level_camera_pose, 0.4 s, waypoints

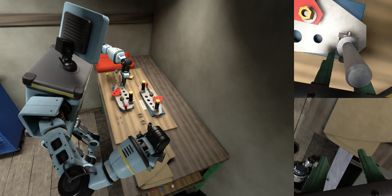R 83 699 325, 0 100 0, 45 0 89, 52. L -140 830 1104, -13 99 -5, -37 0 93, 30. Base. Camera 903, 6 67 74, 100 -9 0
R521675331500600500545500589052 L465707526487599495463500593030 B500500500

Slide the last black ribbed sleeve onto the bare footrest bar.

L465689524494600498472500596055
